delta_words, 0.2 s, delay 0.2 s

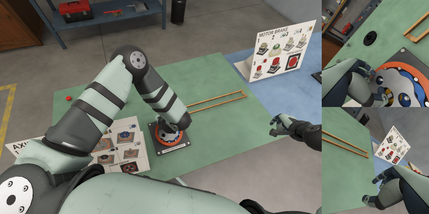R 448 545 213, 0 100 1, 38 -1 93, 20, tips 12 16 104, 13 62 105, 5 36 62, -8 34 55. L 19 665 274, 11 99 -12, 45 -15 -88, 18, tips 13 -17 92, 15 -57 93, 5 -38 53, -8 -36 47. Base. Head 12 60. Camera 717, 0 87 50, 100 0 0

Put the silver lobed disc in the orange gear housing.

R right 0 tipaway 0 open 1t500500500i500499500m500500500r500500500 L down 1 near 1 ccw 1 close 15t500489493i502515493r500500500 B500500500 E500500
